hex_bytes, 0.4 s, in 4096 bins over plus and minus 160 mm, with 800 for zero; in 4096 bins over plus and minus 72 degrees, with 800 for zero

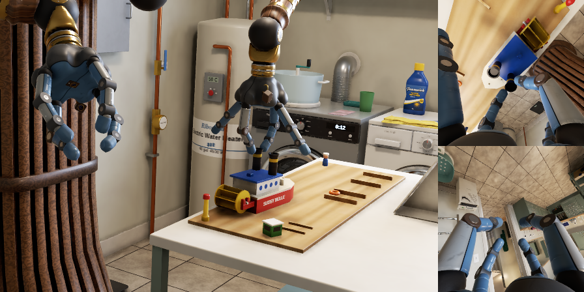R -201 219 1010, 34 67 -66, 65 -68 -35, 56, tips 0 -38 179, 38 0 179, 0 38 179, -38 0 179. L 118 347 1597, 0 100 0, -67 1 -75, 29, tips 0 24 179, 145 0 159, 0 -25 179, -146 0 158. Base. Camera 498, 1 22 98, 100 -6 0

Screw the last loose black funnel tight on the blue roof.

800800800800800800B648008008008008008008008008008008008007FF8008038027FF996F258007E57ED8008008007FF8257E780E800804800800800
